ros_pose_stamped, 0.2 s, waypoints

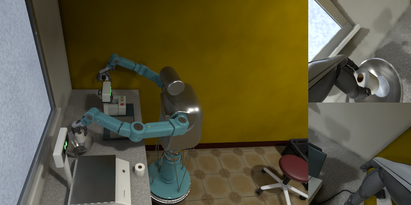R 583 -397 1108, -7 11 -99, 97 -24 -10, 96, tips 15 -12 123, 21 106 124, 4 106 125. L 715 193 1079, -1 0 -100, -97 22 1, 35, tips 16 -12 125, 15 -80 125, 6 -44 63. Camera 460 1283 2178, -15 -78 -61, -99 12 9
right_pose: {position: {x: 0.5831, y: -0.3965, z: 1.1084}, orientation: {x: -0.787, y: -0.614, z: -0.005, w: 0.066}}
right_gripper: {position: 0.0960}
right_thumb: {thumb_x: 0.0150, thumb_y: -0.0120, thumb_z: 0.1231}
right_index: {index_x: 0.0212, index_y: 0.1056, index_z: 0.1243}
right_middle: {middle_x: 0.0040, middle_y: 0.1063, middle_z: 0.1253}
left_pose: {position: {x: 0.7152, y: 0.1927, z: 1.0788}, orientation: {x: 0.623, y: -0.782, z: -0.002, w: 0.004}}
left_gripper: {position: 0.0352}
left_thumb: {thumb_x: 0.0155, thumb_y: -0.0121, thumb_z: 0.1246}
left_index: {index_x: 0.0151, index_y: -0.0805, index_z: 0.1254}
left_middle: {middle_x: 0.0063, middle_y: -0.0440, middle_z: 0.0633}

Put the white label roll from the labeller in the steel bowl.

right_pose: {position: {x: 0.5829, y: -0.3958, z: 1.1087}, orientation: {x: -0.783, y: -0.618, z: -0.004, w: 0.066}}
left_pose: {position: {x: 0.7266, y: 0.1921, z: 1.0779}, orientation: {x: 0.623, y: -0.782, z: 0.000, w: -0.002}}
left_gripper: {position: 0.0206}
left_thumb: {thumb_x: 0.0169, thumb_y: -0.0401, thumb_z: 0.1191}
left_index: {index_x: 0.0176, index_y: -0.0541, index_z: 0.1197}
left_middle: {middle_x: 0.0063, middle_y: -0.0440, middle_z: 0.0639}
